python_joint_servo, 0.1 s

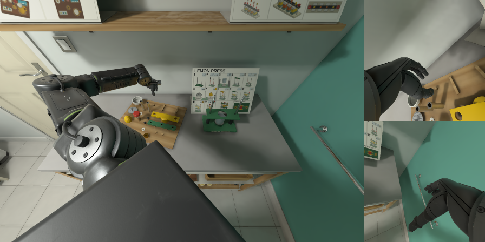R joints 133 57 -118 114 -97 67 -122, 520 -228 406, 0 0 -100, 100 0 0, 81, tips 13 -10 103, 18 89 104, 3 90 105, -11 90 102, -24 88 86. L joints 110 104 -124 97 53 -50 55, 384 626 172, 0 0 -100, -70 -71 0, 32, tips 13 -17 105, 20 -61 105, 5 -62 105, -8 -34 56, -18 -33 50. Torso joints 818. Base. Head 48 52. Camera 103 57 661, 41 46 -79, 74 -67 0
right.servo_j([2.314, 0.995, -2.062, 1.993, -1.695, 1.175, -2.131])
right.gripper.move(0.081)
right.move_thumb(0.013, -0.010, 0.103)
right.move_index(0.018, 0.089, 0.104)
right.move_middle(0.003, 0.090, 0.105)
right.move_ring(-0.011, 0.090, 0.102)
right.move_little(-0.024, 0.088, 0.086)
left.servo_j([1.920, 1.817, -2.170, 1.696, 0.918, -0.881, 0.966])
left.gripper.move(0.032)
left.move_thumb(0.013, -0.017, 0.105)
left.move_index(0.020, -0.061, 0.105)
left.move_middle(0.005, -0.062, 0.105)
left.move_ring(-0.008, -0.034, 0.056)
left.move_little(-0.018, -0.033, 0.050)
torso.move(0.818)
base.move(0.000, 0.000, 0.000)
head.move(0.838, 0.908)

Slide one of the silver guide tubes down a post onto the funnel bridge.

right.servo_j([2.313, 0.994, -2.062, 1.992, -1.696, 1.175, -2.131])
left.servo_j([1.890, 1.927, -2.204, 1.685, 0.898, -0.776, 0.900])
left.move_middle(0.005, -0.061, 0.105)
left.move_little(-0.018, -0.033, 0.051)
